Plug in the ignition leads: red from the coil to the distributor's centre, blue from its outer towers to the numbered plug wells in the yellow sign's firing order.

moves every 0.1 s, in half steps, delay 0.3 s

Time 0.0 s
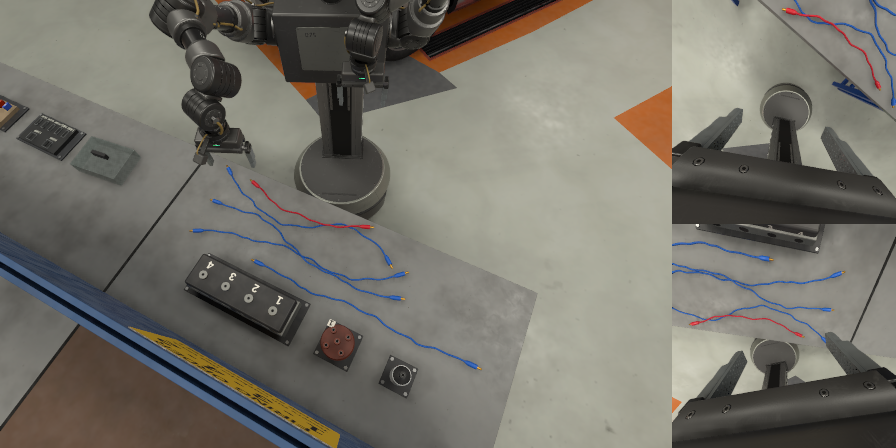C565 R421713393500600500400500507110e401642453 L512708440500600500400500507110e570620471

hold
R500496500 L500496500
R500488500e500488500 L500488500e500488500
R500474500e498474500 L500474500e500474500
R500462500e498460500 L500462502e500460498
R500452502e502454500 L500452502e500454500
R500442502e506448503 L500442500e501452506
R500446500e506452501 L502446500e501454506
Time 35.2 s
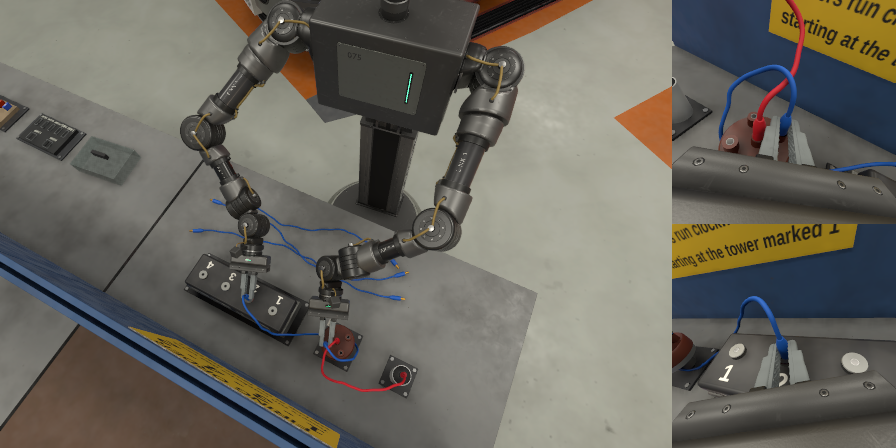C565 R425770311489542410401500512012e396711417 L484768277489542410401499511013e553704334

R500514498506498499500 L500516498507500497500
R500506498504498501500 L500508498504502499500
R500500498502500500500 L500502498502502498500
R500496498 L500498498
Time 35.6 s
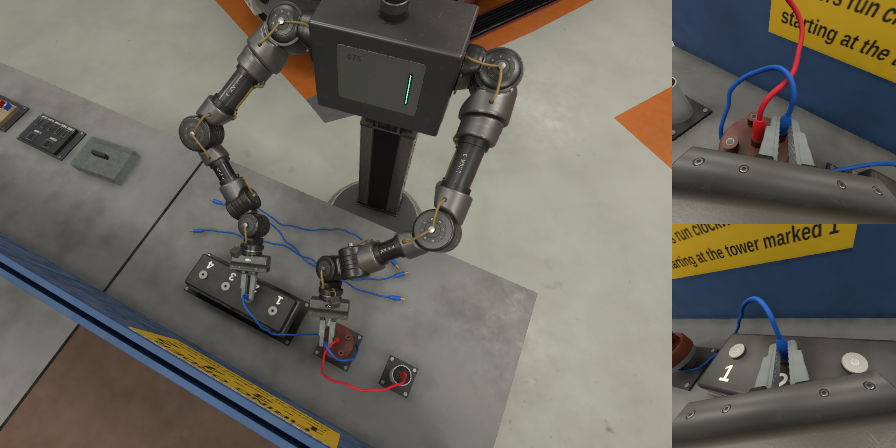C565 R425770311489542410401500512012e395710417 L484768277490542410401499511013e554703333

L500496498500500498500
R500496498500500500500
hold
hold
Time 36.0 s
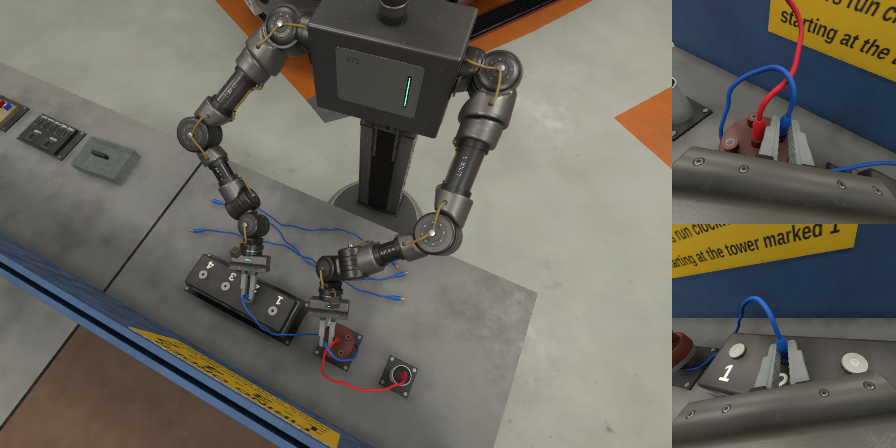C565 R425770311489542410401500512012e394710417 L484768277489543410401500512013e555703333

R500498500 L500498500500500500500
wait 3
R500498500500500500510 L500500500500500500510
R500498500500500500508 L500500500500500500507
R502502502
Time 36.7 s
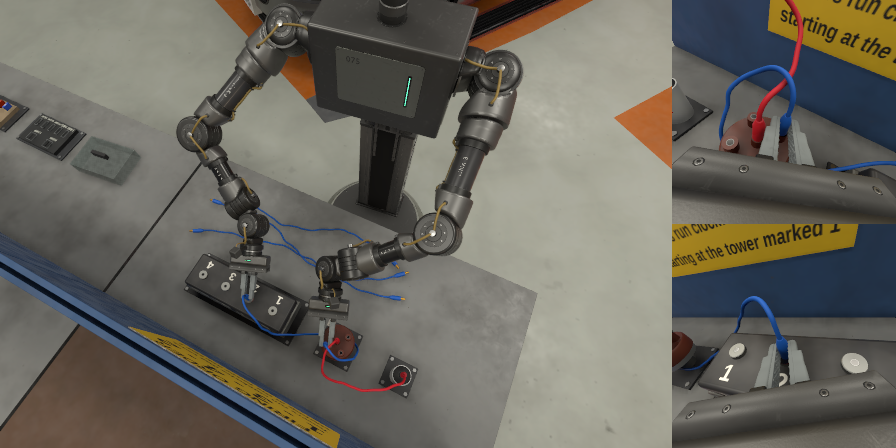C565 R425770311489543410401500512012e394710417 L484768277490544411401500512013e555703333

R502504502
R502502502 L502500502
R501496516 L503494519498500502500
R505488540 L503488541
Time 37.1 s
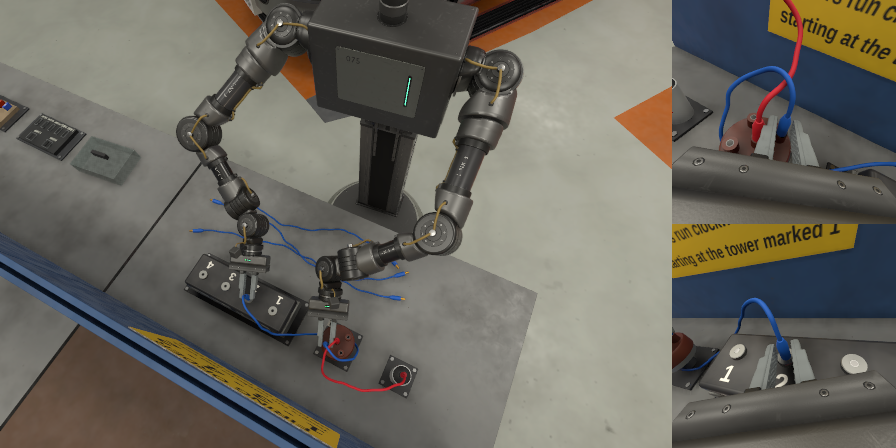C565 R425769311489543410401500512020e394710417 L484768276490544411401500512020e555702333

R508478570504496499500 L505482566508510499500
R510470595510490500500e449464560 L508476583521520498500
R500472602522480500500e434430563 L514476580532532493500
R489480598536470500500 L518480568536540490500e594530496
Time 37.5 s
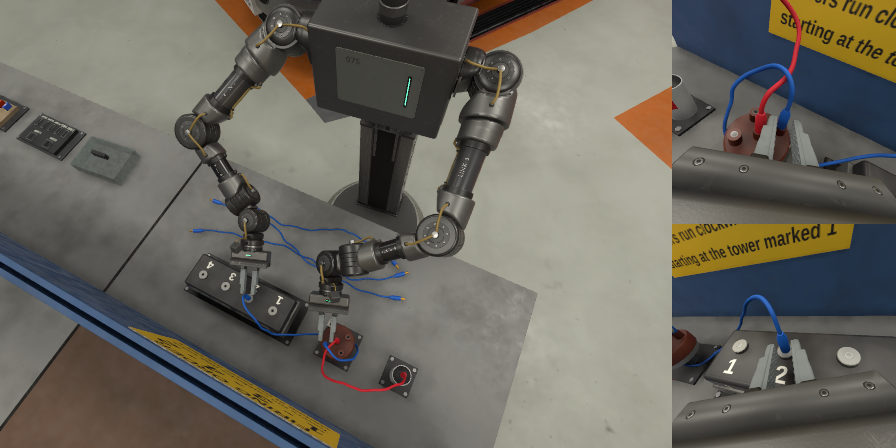C565 R425767318490544411401500511020e391709423 L484766284488545411401500514020e558703332

R472488588544464502500 L530486550539542487500e586536507
R462496587548462502535 L541492542539544485536e571532511
R454502585552462507500 L551498533538544480500e554514504
R451504583551464511500 L558500529537544476500e538488491
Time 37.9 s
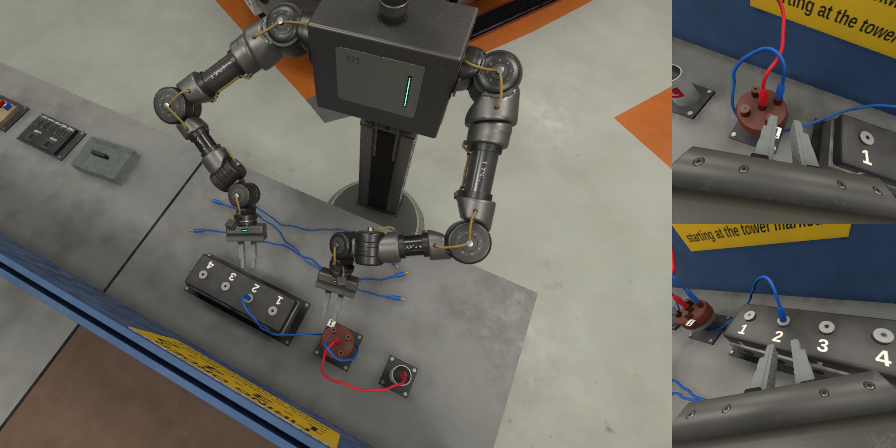C565 R424762337505561421400499493020e378692434 L488761298471565429407500537020e576708330

R447504582551464513500 L561502525535544474500e529458477
R447506582548464515500 L563506523535544472500e523430463
R447508580546462518500 L563510523532542467500e513412460
R445512580545462522500 L563514521531542465500e501406462
